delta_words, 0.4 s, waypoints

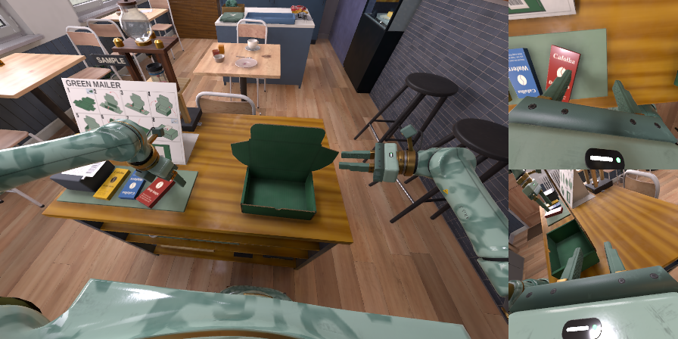R 272 388 331, -84 38 39, 44 6 90, 40. L -270 455 310, 7 98 19, 92 1 -39, 77. Base. Head 6 53. Camera 1347, 0 80 61, 100 0 0

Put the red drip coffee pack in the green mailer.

R left 14 up 6 away 13 tipaway 8 ccw 15 tipleft 4 L left 56 down 10 away 4 tipnear 3 cw 3 tipleft 1 B500500500
